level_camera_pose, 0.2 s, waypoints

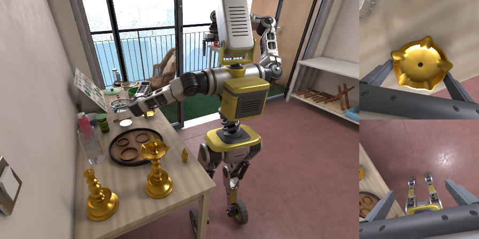R 209 273 1207, 0 100 0, 96 0 27, 110. L -232 658 1115, 0 100 0, 30 0 95, 108. Base. Camera 689, -1 54 84, 100 2 0
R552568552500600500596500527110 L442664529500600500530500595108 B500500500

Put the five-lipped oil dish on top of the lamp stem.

L441654527500600500526500597098
